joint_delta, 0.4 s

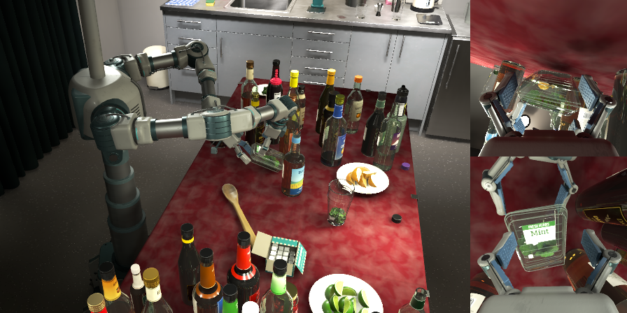R joints 98 14 -109 52 -51 86 -128, 578 -70 994, -30 28 -91, 36 92 16, 96. L joints 100 14 -120 107 31 -48 112, 531 -73 945, 63 -40 -67, 34 91 -23, 92. Torso joints 385. Camera 215 -1507 1963, 14 81 -57, 98 -17 0

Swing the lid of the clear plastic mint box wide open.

R495487492469492530475500 L500500500500500500500491
